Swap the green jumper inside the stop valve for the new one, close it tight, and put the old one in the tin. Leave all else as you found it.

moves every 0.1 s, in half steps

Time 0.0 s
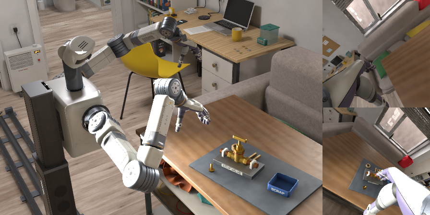C529 R524720617500600500585500553096t515488623i521606624m504606625r487607622l472604602e479728550 L529710742500600500415500447096t515512623i521394624m504394625r487393622l472396602e444697769

hold
R500496500 L500496500
R500488500e500488500 L500488500e500488500
R500474500e498474500 L500474500e500474500
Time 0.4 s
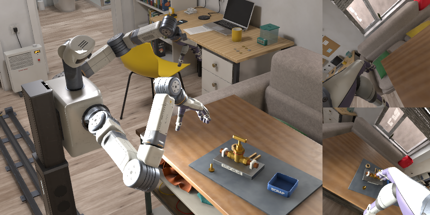C529 R524718617500600500585500553096t515488623i521606624m504606625r487607622l472604602e479727550 L530708742500600500415500447096t515512623i521394624m504394625r487393622l472396602e444696769

R500462500e500462500 L500462500e500462500
R498452500e504456503 L500452500e500456498
R500446500e506452503 L500446500e501452496
R500452500e504454503 L500450500e500454498
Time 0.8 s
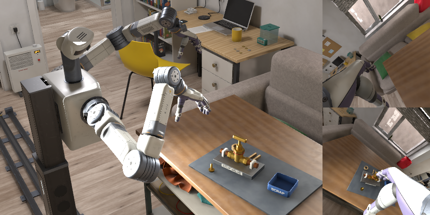C529 R524707617500600500585500553096t515488623i521606624m504606625r487607622l472604602e480718550 L529698742500600500415500447096t515512623i521394624m504394625r487393622l472396602e444686768

R500458500e500458500 L500458500e500458500
R500458500e498458500 L500460500e500458502
R500460500e498458500 L500460500e500458502
R500456500e500454500 L500456500e500454500
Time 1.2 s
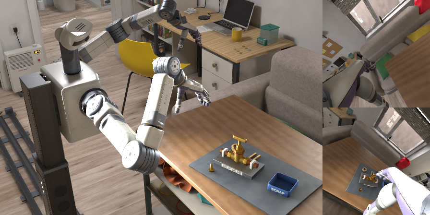C529 R524698617500600500585500553096t515488623i521606624m504606625r487607622l472604602e480709550 L530689742500600500415500447096t515512623i521394624m504394625r487393622l472396602e444677769

R500456500e500456500 L500456500e500456500
R500456500e500456500 L500454500e500456500
R500456500e500456500 L500456500e500456500
R500458500e498456500 L500458500e500456500
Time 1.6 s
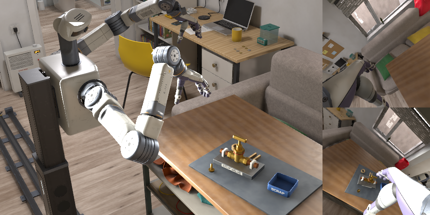C529 R524689617500600500585500553096t515488623i521606624m504606625r487607622l472604602e480699550 L530679742500600500415500447096t515512623i521394624m504394625r487393622l472396602e444667768

R500458500e500456500 L500458500e500458500
R500458500e500458500 L500458500e500458500
R500464500e496462499 L500464500e500462502
R500476500e492470497 L500476500e499470506
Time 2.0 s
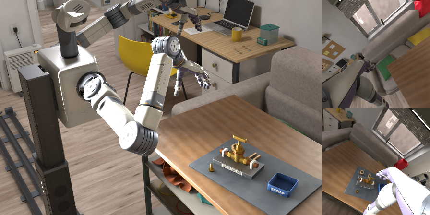C529 R524680617500600500585500553096t515488623i521606624m504606625r487607622l472604602e480690550 L529671742500600500415500447096t515512623i521394624m504394625r487393622l472396602e444659769

Re494484497
R500498500
hold
hold
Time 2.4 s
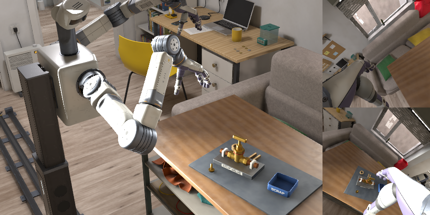C529 R524680617500600500585500553096t515488623i521606624m504606625r487607622l472604602e479688550 L530671742500600500415500447096t515512623i521394624m504394625r487393622l472396602e444657769

L500498500
hold
B500498494
B500495484
B500491471
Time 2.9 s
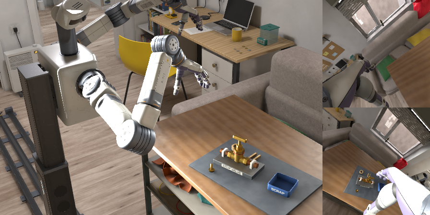C529 R523680615500600500586500551096t515488623i521606624m504606625r487607622l472604602e477688547 L531670740500600500414500449096t515512623i521394624m504394625r487393622l472396602e446657767

B500486458
B501483447
B502480439
B503478431
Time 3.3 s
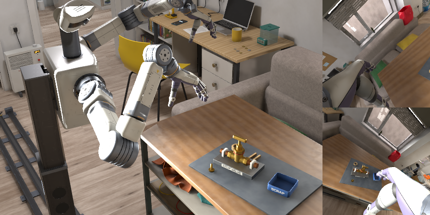C529 R519680590500600500593500538096t515488623i521606624m504606625r487607622l472604602e463688531 L545670712500600500407500462096t515512623i521394624m504394625r487393622l472396602e465657753

B504477426
B505477422
B506478422
B507479424
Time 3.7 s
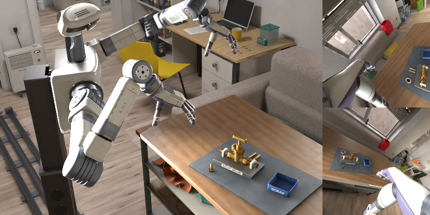C529 R506680556500600500599500516096t515488623i521606624m504606625r487607622l472604602e438688511 L559671669500600500401500484096t515512623i521394624m504394625r487393622l472396602e490657727

B508481427
B509484434
B508486442
B506489450
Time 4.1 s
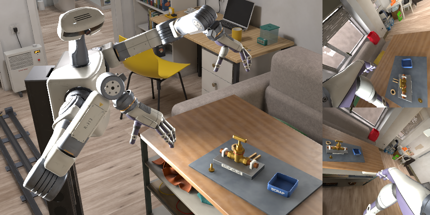C529 R490680530500600500600500496096t515488623i521606624m504606625r487607622l472604602e414688500 L565671631500600500400500504096t515512623i521394624m504394625r487393622l472396602e508657701

B505492461
B504495474
B503497487
hold
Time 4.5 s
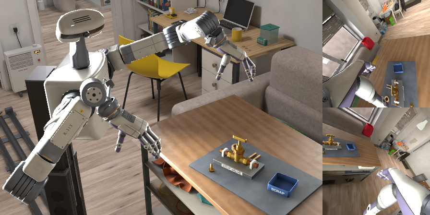C529 R481680521500600500599500487096t515488623i521606624m504606625r487607622l472604602e404688497 L564670614500600500401500513096t515512623i521394624m504394625r487393622l472396602e515657690

hold
hold
hold
hold
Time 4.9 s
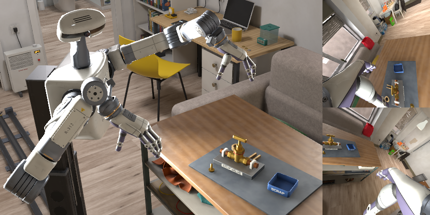C529 R481680522500600500599500488096t515488623i521606624m504606625r487607622l472604602e404688497 L565670615500600500401500512096t515512623i521394624m504394625r487393622l472396602e515657690

hold
hold
hold
hold
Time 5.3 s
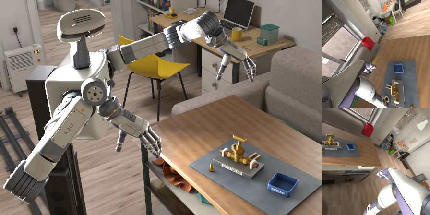C529 R482680521500600500599500488096t515488623i521606624m504606625r487607622l472604602e404688497 L565670615500600500401500512096t515512623i521394624m504394625r487393622l472396602e515657690

hold
Rm500498500
Ri498500500m500481499r500489501l500498501
Ri496500500m500456485r500458494l502476507
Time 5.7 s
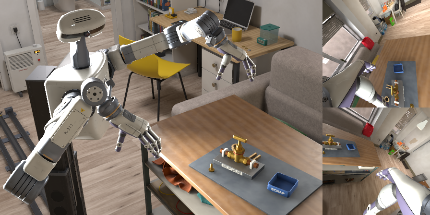C529 R481680521500600500599500487096t515488623i521606624m504601625r487604622l472604603e404688497 L565670615500600500401500512096t515512623i521394624m504394625r487393622l472396602e515657690

Ri495500500m502445462r502437467l506446496
Rm502458456r503449447l507439468
Ri498500500m502482469r502476456l504462454
Rr501496479l502488463
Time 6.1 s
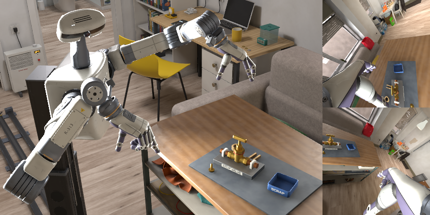C529 R481680521500600500599500487071t515488623i516604624m506544582r490540574l478538577e404688497 L565670615500600500401500512096t515512623i521394624m504394625r487393622l472396602e515657690

Rm500499494l500500483
Rt500501500i500499500m500500495r500501495l501500494 Lt500499500i500501500m500501500r500501500l500501500
R500508500501500496500t500512501i500489501 L502508502500496500500t500489501i500512501m500512500r500512500l500509505
R502522498501498492500t500514501i500488501 L502522502500490500500i500513501l500508504
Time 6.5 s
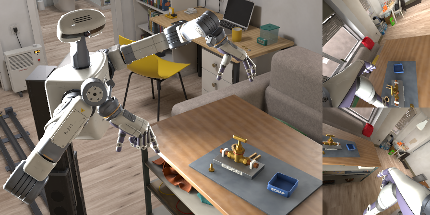C529 R482680521501600500599499487066t515491624i516601625m506544575r490540567l479539560e403689497 L565671615500600500401500511096t515509624i521398625m504397625r488396622l472398603e515657690

R503544494505496483500t500515501i500485501e459552515 L503542505500482500500t500485501i500513501m500512500r500512500
R505566493509496473500t500513500i500486500e440586528 L505562509500472500500t500487500i500512500m500512500r500512500l501510504
R509582495510494467500t500513500i500487500 L508574512500466500500t500487500i500511500m500512500r500512500l500513502
R512590500510492465500t500513500i500488500 L508578510500464500500t500488500i500510500m500512500r500512500l500513501
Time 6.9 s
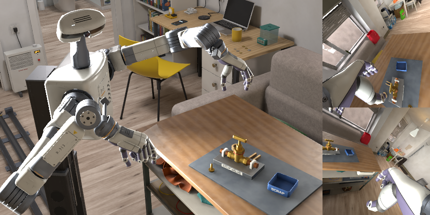C529 R484693520518598505598483490039t515509624i516583625m506544574r490540566l479539559e392704503 L566683617500600500400500493062t515492624i521416626m504414625r488414622l473413610e517662690

R517598505510490465500t500512500i500488500 L508580512500462500500t500488500i500511500m500512500r500512500l500510500
R522602512510490467500t500510500i500488500 L506578511500464500500t500490500i500512500m500512500r500512500l500510499e503514494
R528602523509490471500t500509500i500488500 L508580512502464500500t500491500i500512500m500512500r500512500l500510500e502510490
R535596535508490475500t500509500i499496500 L510578512502464500500t500492500i500506500m500505500r500505500l500504500e503520484
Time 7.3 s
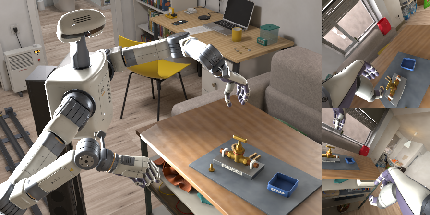C529 R489714524540591515592461495018t515523624i516568625m506544574r490540566l479539559e378723517 L568700619500600500406500466035t515479624i521430626m504429625r488428622l473427609e518667689

R541588546505490481500t500505500i499495500 L508580512500462500500t500497500i500504500m500505500r500505500l500504500
R547582557504492489500t500504500 L508582512500462500500t500496500
R553568570500496498500t500503499i500496499 L508580512500464500500t500498499i500503499
R555554579497498504500t501512497i502487497m500500498r500500498l500501498 L510580512500464500500t500491498i500506499m500503499
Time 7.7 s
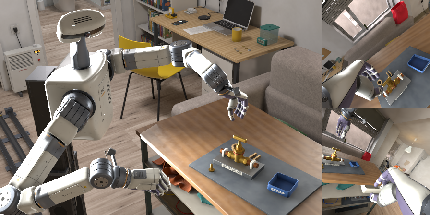C529 R499731536546586520588453499010t515529624i515564625m506544574r490540566l479539559e379730521 L569717622500600500419500442025t515474624i521434626m504433625r488433622l473431609e519676685

R558540587496498511500t500504499i501495499m500500499r500500499l500501500 L512580514500466500500t500499500i500500499m500501500
R559530592495498517500t500508498i501491498m500500498r500500498l500501499e607500448 L513582519500470500500i500498501
R552518582493500517500t499495502i499507502m500500501r500500501l500500501e618496454 L515568519500480500500m500499500
R543510568493502517500e612492463 L511544516500490500500i500499500
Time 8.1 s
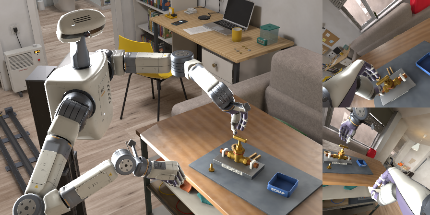C529 R511738554537591517592462502000t515536623i516556624m506544573r490540565l479540558e399730512 L572734625500600500433500426023t515472624i521434626m504434625r488433622l473431609e519685682

R536504563493502517500e614492474 L508528514
R532502559493500517500e616496486 L506518511
R535500557493500517500e621516507 L505512507
R536498559493500517500e625532530 L503508505
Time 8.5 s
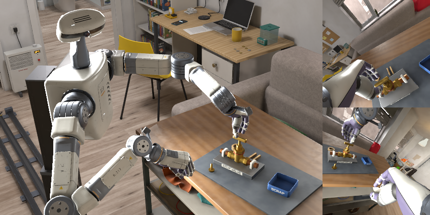C529 R518739566525596511597474502008t515530625i516562626m506544574r490540566l478539559e424731509 L573738628500600500434500425024t515472624i521434625m504434625r488433622l473431609e519688683

R538496564493500519500 L504506503
R542492574490500523500 L502504502
R545488581489500527500
R538488570490500523500
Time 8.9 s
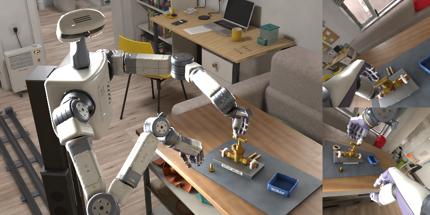C529 R526738581509599505600491503008t515530625i516562626m506544574r490540566l478539559e455736522 L574739628500600500434500425024t515472624i521434625m504434625r488433622l473431609e519688683

R527490552491500517500
R515494529494500511500
R508496514
R503500505500500502500
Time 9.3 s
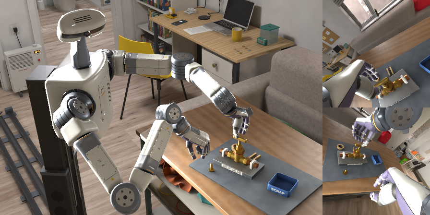C529 R530736589500600500600500503008t515530625i516562626m506544574r490540566l478539559e468735530 L574739628500600500434500425024t515472624i521434625m504434625r488433622l473431609e519688683

hold
hold
L500510500r500502500l500502500
L500520500t500494499i500501500m500501500
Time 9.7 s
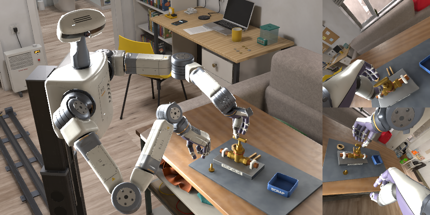C529 R530737589500600500600500503008t515530625i516562626m506544574r490540566l478539559e468735531 L574740628500600500434500425024t515472624i521434625m504434625r488434622l473432609e519689683

L500526500500498500500t500498500i500502500m500502500
L500526500t500493499
Lt500502500
hold
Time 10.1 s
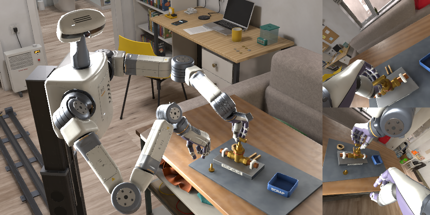C529 R530737589500600500600500503008t515530625i516562626m506544574r490540566l478539559e468735531 L574745628500600500435500424017t515467624i521436625m504436625r488435622l472433609e519691683

L500500500
Lt500497500i500503500m500504500r500505500l500505500
Lt500497500
Lt500497500i500504500m500504500r500505500l500505500
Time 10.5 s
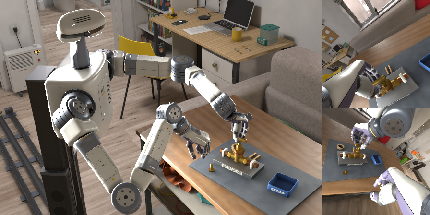C529 R530737589500600500600500503008t515530625i516562626m506544574r490540566l478539559e468735531 L574745628500600500435500424015t515468624i521438625m504438625r488439622l472437609e519691683

Lt500497500i500504500m500505500r500505500l500505500
Li500504500m500499500r500501500l500505500
Lt500497500i500502500m500499500l500505500
Lt500497500i500499500r500499499l500505500
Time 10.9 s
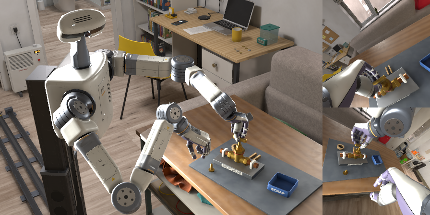C529 R530737589500600500600500503008t515530625i516562626m506544574r490540566l478539559e468735531 L574745628500600500435500424011t515466624i521441625m504439625r487440622l472443609e519691683

Lt500499500l500505500
Lt501489497i500508498m500504499r500503499l500499500
Lt502477490i499516494m500507497
Lt504468484i499520492m500510496r501505498
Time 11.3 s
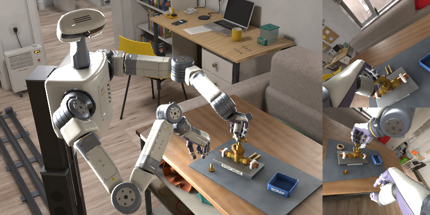C529 R530737589500600500600500503008t515530625i516562626m506544574r490540566l478539559e468735531 L574745628500600500435500424008t515463624i521441625m504440625r487440622l472444609e519691683

Lt504469484r501505498
L500498500500494500500t504469484i499520492m501510496l500501500
L500498500500484500500
L500498500500470500500e495498469
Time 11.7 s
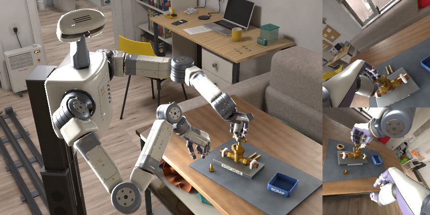C529 R530737589500600500600500503008t515530625i516562626m506544574r490540566l478539559e468735531 L574745628500600500439500421006t516463624i524442625m504441625r488440622l472444609e519692681

L500500498500454500500
L498500498500442500500
R498500500 L498500498500436500500t506467483i495515493
L498500498500440500500
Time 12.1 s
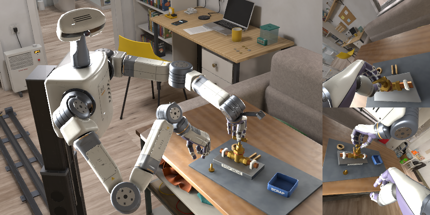C529 R530737589500600500600500503008t515530625i516562626m506544574r490540566l478539559e468735531 L574745628500600500473500404006t514463624i524443625m505440625r488438622l472444609e516692669

L498500500500450500500
L498500500500468500500t503483494i499510497m500505498r500502499
L498500500500484500500t499501500i502503499m500499500r500498501
Lt499503500i502500499m500497500r500495501l500498500
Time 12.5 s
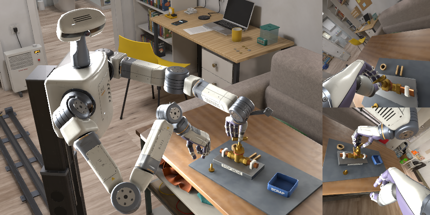C529 R530737589500600500600500503008t515530625i516562626m506544574r490540566l478539559e468735531 L574745628500600500499500400008t516463624i522441626m504440625r488440621l472444609e512692657

Lt499504500i501498499m500496500r500494500l500495500
L500500500t499503500i501498500r500497500
Li501499500m500499500
L504500501t500513500i500488500m500490500r500491500l500487500
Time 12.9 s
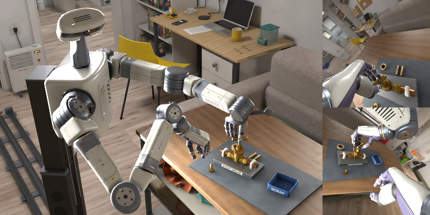C529 R530736589500600500600500503008t515530625i516562626m506544574r490540566l478539559e468735531 L574745628500600500499500400015t515467624i524439625m504437625r488435622l472440609e512692657

L512500502t500522500i499479500m500482500r500485500l500477501
L517500505i498480500m500482500r500487500l500482501
L519500507t500512500i498488500r500488500l501489499
L516500511i498496500l501494499
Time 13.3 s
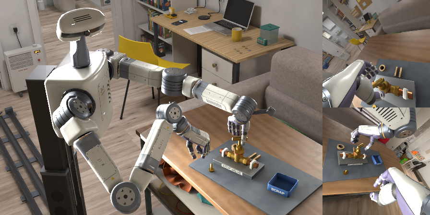C529 R530736589500600500600500503008t515530625i516562626m506544574r490540566l478539559e468735531 L577745629500600500499500400055t515488624i522418625m504418625r488420622l472419610e509691650

L512498512
L508498512m500499500
hold
hold
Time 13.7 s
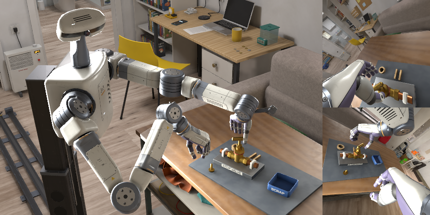C529 R530736589500600500600500503008t515530625i516562626m506544574r490540566l478539559e468735531 L579744631500600500499500400058t515490624i521417625m504417625r488416622l473414610e507690649

hold
hold
hold
L506504513500504500500
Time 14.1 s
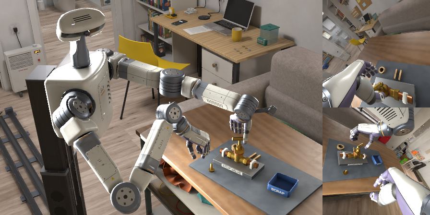C529 R530736589500600500600500503008t515530625i516562626m506544574r490540566l478539559e468735531 L579744631500600500499500400058t515490624i521417625m504417625r488416622l473414610e507690649

L511504528500508500500
L513504543500510500500
L508502546500512500500
L492500545500514500500
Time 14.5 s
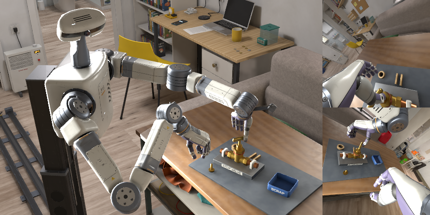C529 R530736589500600500600500503008t515530625i516562626m506544574r490540566l478539559e468735531 L581745638500600500492500400061t515493624i521417625m504417625r488416622l473414610e515692666

L473498540500516500500e524504608
L456498521500518500500t499495501e517492586
L450498497500518502500e509482552
L459500466500518502500t496497500e503476509
